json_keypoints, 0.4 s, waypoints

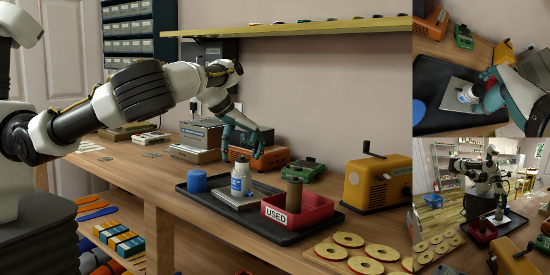R 454 -473 1037, 0 0 -100, 78 -62 0, 73, tips 15 3 124, 24 91 126, 7 91 125, -10 41 62, -22 40 55. Base. Camera -410 -965 1307, 80 56 -22, 58 -82 1
{"arm": {"points": [454.0, -473.2, 1157.1, 417.5, -444.2, 1037.1, 490.2, -502.1, 1037.0], "thumb": [14.9, 3.0, 124.4], "index": [23.7, 91.0, 125.9], "middle": [6.7, 90.9, 125.3], "ring": [-10.3, 40.8, 61.6], "little": [-21.7, 39.9, 55.4]}, "base": [0.0, 0.0, 0.000]}

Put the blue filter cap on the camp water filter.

{"arm": {"points": [450.9, -423.2, 1184.2, 409.4, -397.4, 1064.4, 491.7, -449.1, 1064.1], "thumb": [14.9, 1.3, 124.4], "index": [23.5, 92.0, 125.9], "middle": [6.6, 92.2, 125.3], "ring": [-10.3, 41.5, 64.3], "little": [-20.6, 38.6, 59.0]}, "base": [0.1, 0.1, 0.000]}
